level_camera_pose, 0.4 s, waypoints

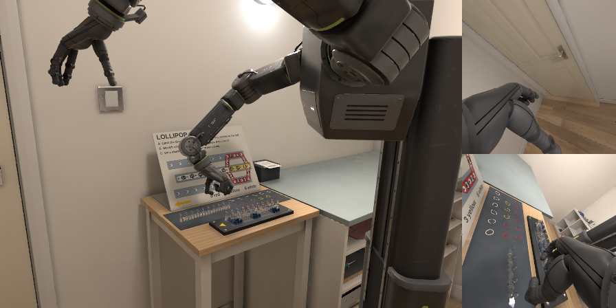R -39 395 1037, 0 100 -1, 100 0 -7, 21, tips 14 16 91, 14 63 91, 5 36 62, -8 34 55, -18 33 50. L -281 5 636, 0 100 0, 100 0 -8, 81, tips 13 10 103, 18 -89 104, 3 -89 105, -11 -90 102, -24 -88 86. Base. Camera 466, 0 23 97, 100 -1 0
R490599509500600499600500493021t500500500i500500500m500500500r500500500l500500500 L430501409500600500600500492081t500500500i500500500m500500500r500500500l500500500 B500500500

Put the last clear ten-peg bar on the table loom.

R482599508500600500588500547021m500500501
